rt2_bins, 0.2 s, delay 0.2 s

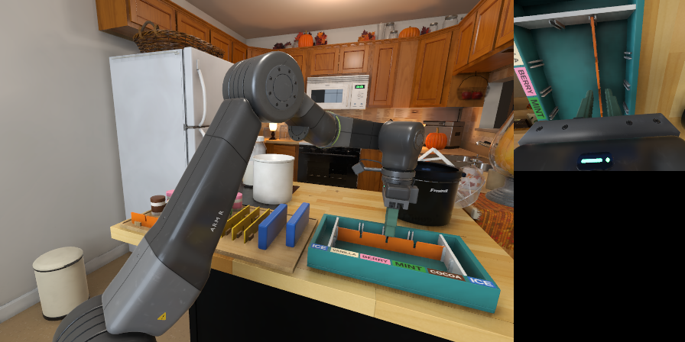R 666 -55 69, 0 0 -100, 86 52 0, 22. Base. Camera 66 -331 337, 56 80 -22, 82 -57 2

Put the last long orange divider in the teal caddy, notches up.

0 104 151 140 128 128 128 203 128 128 128
